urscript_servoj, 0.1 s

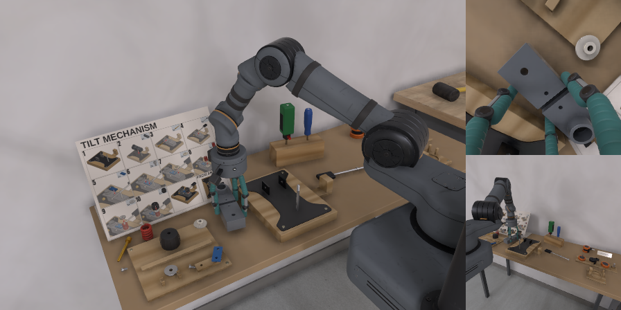R joints -1 -25 57 89 -11 40 27, 593 194 40, 0 0 -100, 18 98 0, 79. Torso joints 827. Base. Camera -222 582 772, 77 -38 -52, -47 -88 -5
servoj([-0.0261, -0.4435, 0.9999, 1.5474, -0.1851, 0.6898, 0.4787])
rq_move(97)
set_torso([0.827])
set_base([0.000, 0.000, 0.0000])

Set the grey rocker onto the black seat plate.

servoj([-0.0255, -0.4410, 0.8594, 1.5711, -0.2222, 0.8282, 0.4093])
rq_move(120)
